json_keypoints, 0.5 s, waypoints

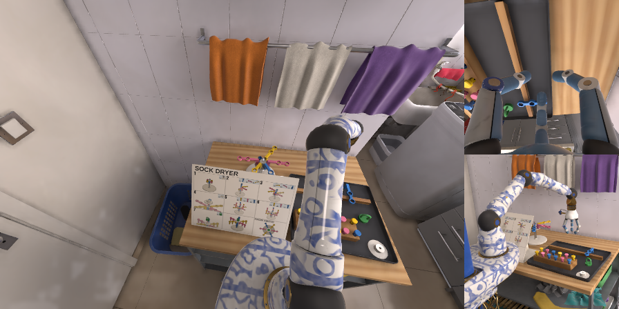R 590 -199 129, 0 0 -100, 80 -60 0, 41, tips 0 -29 147, 25 15 146, -24 14 146. Base. Camera 18 164 798, 66 11 -74, 17 -99 0
{"arm": {"points": [590.2, -199.7, 249.1, 565.7, -180.8, 129.2, 614.3, -217.5, 128.9], "thumb": [0.0, -28.5, 146.7], "index": [24.8, 14.6, 146.3], "middle": [-24.2, 14.1, 146.2]}, "base": [0.0, 0.0, 0.000]}

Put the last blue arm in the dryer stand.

{"arm": {"points": [564.6, -336.9, 209.5, 562.3, -305.7, 89.7, 568.2, -366.2, 89.3], "thumb": [0.0, -28.8, 146.7], "index": [24.9, 14.7, 146.2], "middle": [-24.4, 14.1, 146.2]}, "base": [0.0, -0.3, 0.000]}
